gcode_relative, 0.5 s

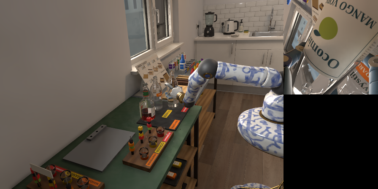R 702 -215 149, 74 -67 2, 67 74 -2, 78, tips 0 -57 151, 34 27 147, -32 26 146. Base. Camera 175 1067 707, 47 -79 -39, -87 -48 -9

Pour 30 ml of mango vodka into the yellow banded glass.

G91 G1 X-0.1 Y0.3 Z0.0 A0.0 B0.0 C0.0 S62.1
M100 (thumb) 0.0 5.0 -2.8
M100 (index) -4.5 -8.6 -4.1
M100 (middle) 5.1 -4.8 -1.4
